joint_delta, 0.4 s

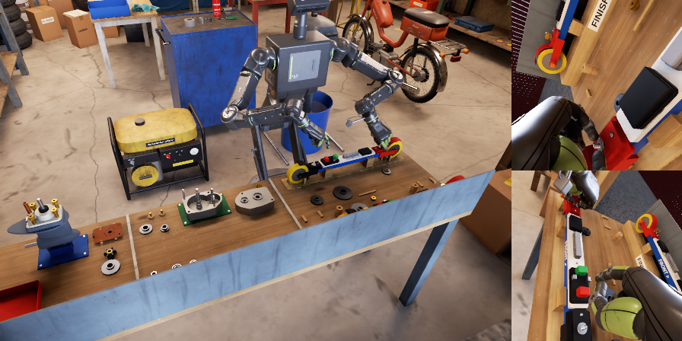R joints 46 39 -44 111 69 -77 -8, 451 -101 164, -1 0 -100, 47 88 0, 0, tips 32 78 95, 29 110 121, 5 40 64, -10 38 59, -22 37 55. L joints 54 50 -76 117 19 -93 57, 463 269 89, -1 44 -90, -100 -2 0, 6, tips 17 -31 107, 18 -61 109, 6 -44 68, -10 -42 60, -22 -40 54. Torso joints 441. Base. Camera 1565 -801 1089, -72 28 -64, 35 94 1

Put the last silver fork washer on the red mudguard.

Rt500500499i500500500m500500500r500500500l500500501 L497499498497496503502497t500499499i501504498m500500500l500500500 B500500500
